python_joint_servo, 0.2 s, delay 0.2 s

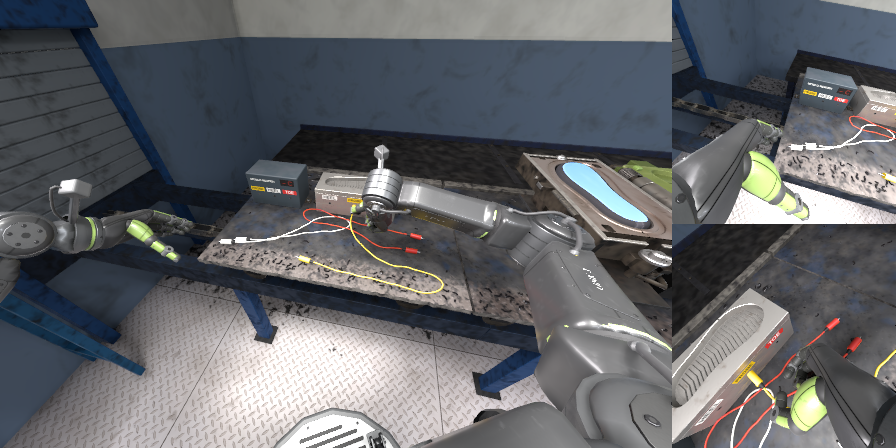R joints 72 47 -70 110 -132 94 -13, 561 -223 63, 63 38 -67, 0 -87 -50, 11, tips 18 29 106, 17 65 107, 6 44 74, -10 40 66, -21 39 59. L joints 49 55 -34 97 83 -64 44, 547 225 102, -5 -67 -74, -100 -3 9, 96, tips 15 12 123, 21 -106 124, 4 -106 125, -13 -107 122, -28 -104 102. Torso joints 257. Base. Camera 103 -23 473, 72 -20 -67, -27 -96 0
right.servo_j([1.260, 0.827, -1.224, 1.911, -2.309, 1.646, -0.223])
right.gripper.move(0.011)
right.move_thumb(0.018, 0.029, 0.106)
right.move_index(0.017, 0.065, 0.107)
right.move_middle(0.006, 0.044, 0.074)
right.move_ring(-0.010, 0.040, 0.066)
right.move_little(-0.021, 0.039, 0.059)
left.servo_j([0.863, 0.957, -0.595, 1.695, 1.441, -1.113, 0.773])
left.gripper.move(0.096)
left.move_thumb(0.015, 0.012, 0.123)
left.move_index(0.021, -0.106, 0.124)
left.move_middle(0.004, -0.106, 0.125)
left.move_ring(-0.013, -0.107, 0.122)
left.move_little(-0.028, -0.104, 0.102)
torso.move(0.257)
base.move(0.000, 0.000, 0.000)

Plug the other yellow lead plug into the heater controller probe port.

right.servo_j([1.246, 1.016, -1.254, 2.090, -2.345, 1.424, -0.580])
right.move_thumb(0.018, 0.028, 0.106)
left.servo_j([0.863, 0.957, -0.595, 1.694, 1.440, -1.114, 0.774])
